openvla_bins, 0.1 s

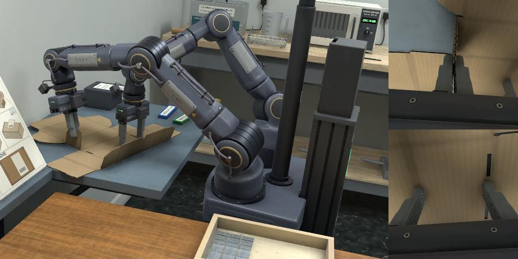R -202 29 1651, -9 94 34, 55 -24 80, 76. L -361 10 1551, 17 97 18, 55 -25 80, 2. Base. Camera 617, 9 -94 -34

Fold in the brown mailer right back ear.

128 128 128 128 128 128 177 132 128 125 141 122 147 0 128 128 128
